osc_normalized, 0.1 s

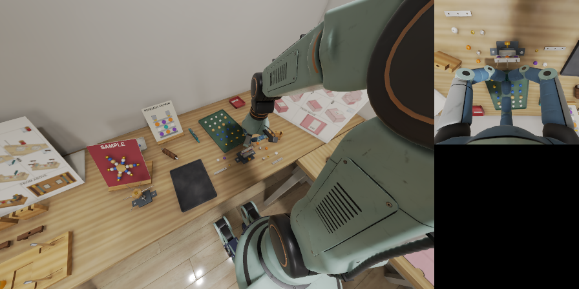R 293 -110 122, 0 -1 -100, 49 87 0, 7, tips 0 -11 131, 10 6 131, -10 5 131. Base. Head -28 55. Camera 43 176 605, 51 -27 -82, -47 -88 0

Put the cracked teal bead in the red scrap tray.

[0.067, -0.035, 0.012, 0.006, -0.004, -0.068, 1.00, 0.000, 0.000, 0.000, 0.000, 0.000, 0.000, 0.000, 0.000, 0.000, 0.000, 0.000, 0.000, 0.000, 0.000]
